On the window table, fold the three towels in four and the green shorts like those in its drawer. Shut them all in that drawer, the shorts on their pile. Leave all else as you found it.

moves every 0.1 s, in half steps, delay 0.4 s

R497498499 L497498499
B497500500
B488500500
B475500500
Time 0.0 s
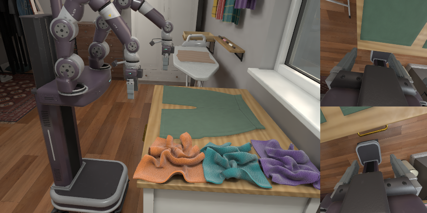C525 R473603497499600500491500400094e427494491 L515591582500600500490500401094e454500583

R492496501 B464500500
B454500499
B446500499
B440500500
B437500500
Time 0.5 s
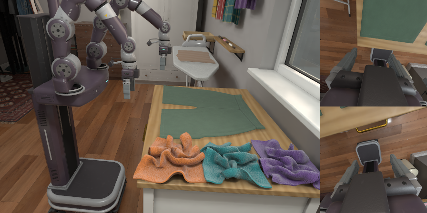C525 R466603498498600500491500400094e421494492 L508592582500600500490500401094e449500583

B436500499
B438500499
B442500500
B448500500
B456500499
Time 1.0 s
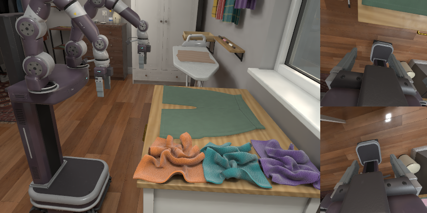C525 R434603501499600500490500400094e392494495 L476591585500600500490500401094e419500586

B467500499
B478500500
L506502499 B490500500
hold
hold
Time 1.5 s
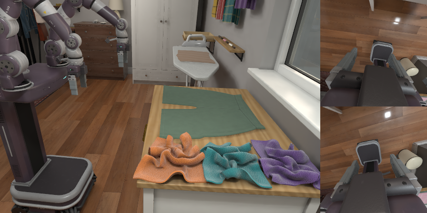C525 R405603503499600500490500400094e362494497 L447591588500600499489500401094e389500589

hold
hold
hold
R498498501
R513506501500494496500
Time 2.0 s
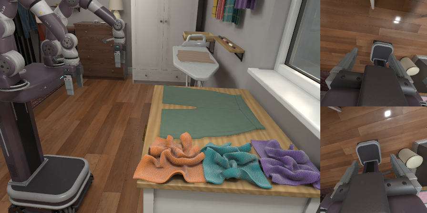C525 R402603504499600500490500400094e356494498 L445592588500600500489500401094e384500589

R540516502502486488500
R572528506502476480500
R601540507501464471500
R627552507497454462500
R645562503491446454500
